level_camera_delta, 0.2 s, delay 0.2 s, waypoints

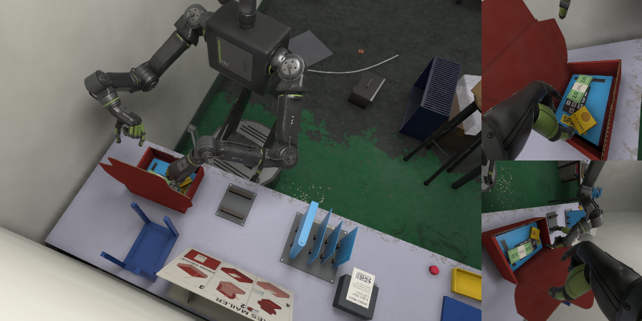R -386 1017 599, -14 75 -64, 99 9 -11, 41, tips 15 8 125, 15 86 126, 6 43 75, -10 40 66, -21 39 59. L -223 1157 532, -9 99 7, 91 5 42, 41, tips 15 -8 124, 15 -85 125, 7 -43 74, -10 -41 63, -22 -40 57. Base. Camera 1280, 1 89 46, 100 -1 0

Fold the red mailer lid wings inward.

R480500480500500500501t500500500i499500500m500500499r500500500l500500500 L500470480478524502501t500500500i500500500m500500500r500500503l501500502 B500500500
